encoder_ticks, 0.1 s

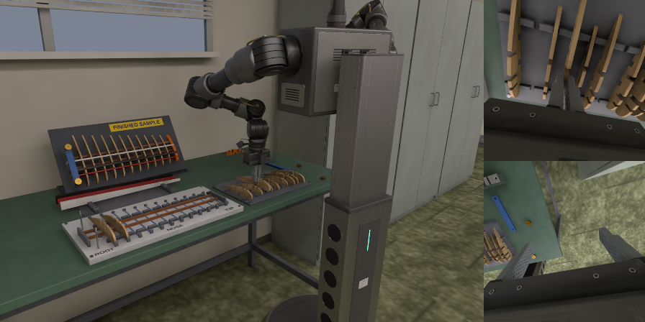R joints -49 139 31 110 -53 19 142, 493 -386 1138, 0 0 -100, 13 -99 0, 110. L joints 70 17 -120 126 -72 -37 27, 282 157 878, 0 0 -100, 15 -99 0, 5. Torso joints 882. Base. Camera -877 934 1383, 82 -50 -29, -52 -85 0
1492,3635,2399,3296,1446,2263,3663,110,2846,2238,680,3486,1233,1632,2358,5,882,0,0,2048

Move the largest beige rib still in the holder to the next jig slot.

1492,3635,2399,3297,1445,2263,3664,110,2905,2260,662,3558,1233,1652,2398,0,882,0,0,2048
